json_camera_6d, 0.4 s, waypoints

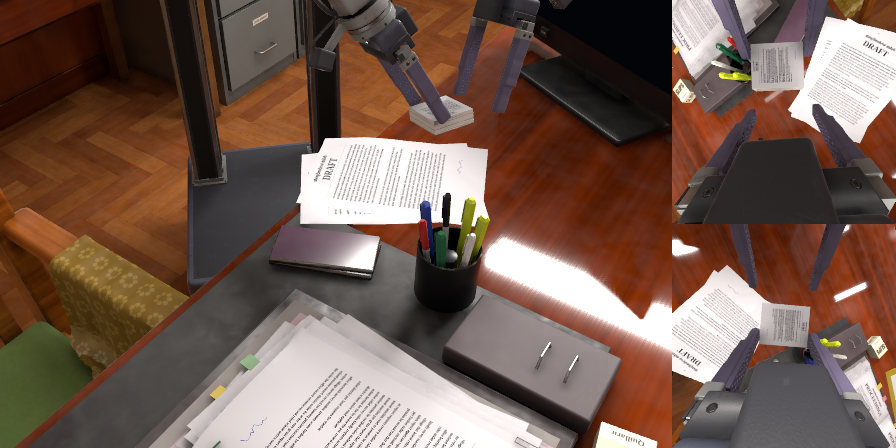R 121 -160 938, 54 63 56, 38 41 -83, 69. L 201 -180 973, -23 92 32, -43 -40 81, 80. Camera 729, -2 -75 -66
{"right": {"position": [0.121, -0.160, 0.938], "rotation": [0.750, -0.662, 0.015, 0.379, 0.410, -0.829], "gripper": 0.069}, "left": {"position": [0.201, -0.180, 0.973], "rotation": [-0.872, -0.051, -0.486, -0.429, -0.397, 0.812], "gripper": 0.080}}

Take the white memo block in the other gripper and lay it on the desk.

{"right": {"position": [0.124, -0.164, 0.941], "rotation": [0.730, -0.683, 0.037, 0.408, 0.392, -0.825], "gripper": 0.059}, "left": {"position": [0.170, -0.170, 0.962], "rotation": [-0.879, -0.059, -0.473, -0.416, -0.389, 0.822], "gripper": 0.080}}
